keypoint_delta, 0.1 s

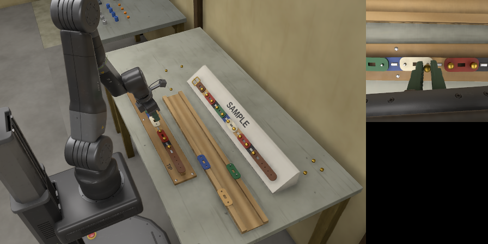R -160 945 1002, 23 97 13, 49 0 -87, 12. Base. Camera 1020, -4 70 71, 100 5 0

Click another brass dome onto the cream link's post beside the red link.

R501506500505499489494500510 B500500500
